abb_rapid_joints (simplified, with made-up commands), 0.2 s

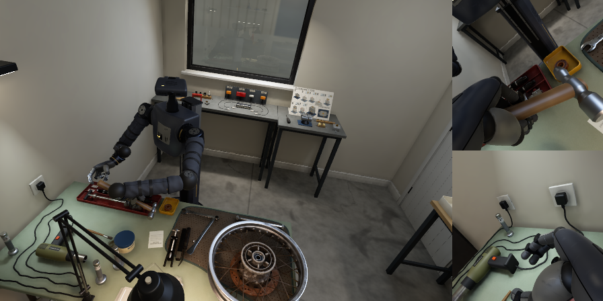R joints 30 21 -52 123 -15 -82 124, 548 -24 202, 61 61 -50, 71 -71 0, 43, tips 15 17 124, 23 76 125, 6 76 125, -10 40 66, -22 39 59. L joints 80 44 -79 75 116 -108 -113, 501 258 186, 0 -1 -100, 86 51 0, 0, tips 15 -52 120, 21 -53 125, 4 -42 121, -13 -47 121, -27 -46 108. Torso joints 670. Base. Camera 960 1119 1157, -68 -50 -54, -65 76 11
T_ROB_R: MoveAbsJ [30.1,20.9,-51.9,123.2,-14.8,-82.4,123.5], v10, fine, tool0;
T_ROB_R: g_MoveTo 43.4;
T_ROB_R: Set_thumb [15.0,17.4,124.0];
T_ROB_R: Set_index [23.4,75.7,125.3];
T_ROB_R: Set_middle [6.3,75.8,125.0];
T_ROB_R: Set_ring [-9.8,39.8,66.2];
T_ROB_R: Set_little [-21.6,38.9,59.5];
T_ROB_L: MoveAbsJ [80.3,43.8,-78.9,74.9,116.1,-108.4,-112.6], v10, fine, tool0;
T_ROB_L: g_MoveTo 0.0;
T_ROB_L: Set_thumb [14.6,-51.8,119.9];
T_ROB_L: Set_index [21.5,-53.4,124.5];
T_ROB_L: Set_middle [4.0,-42.2,120.6];
T_ROB_L: Set_ring [-12.9,-47.2,121.1];
T_ROB_L: Set_little [-26.6,-45.6,107.6];
Set_torso [670.4];
Set_base [0.0,0.0,0.0];

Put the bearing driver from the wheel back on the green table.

T_ROB_R: MoveAbsJ [30.0,20.9,-52.0,123.3,-15.0,-82.5,123.5], v300, fine, tool0;
T_ROB_R: Set_thumb [14.9,17.5,124.0];
T_ROB_R: Set_index [23.1,75.8,125.3];
T_ROB_R: Set_middle [6.2,75.8,125.7];
T_ROB_R: Set_ring [-9.9,39.9,66.3];
T_ROB_R: Set_little [-21.4,38.8,59.5];
T_ROB_L: MoveAbsJ [80.4,43.8,-78.9,75.0,116.2,-108.6,-112.3], v300, fine, tool0;
T_ROB_L: Set_thumb [23.4,-79.3,102.7];
T_ROB_L: Set_index [18.9,-21.9,105.2];
T_ROB_L: Set_middle [5.4,-39.0,117.7];
T_ROB_L: Set_ring [-12.8,-47.2,121.2];
T_ROB_L: Set_little [-27.4,-44.6,107.2];
Set_base [0.0,0.0,-4.5];
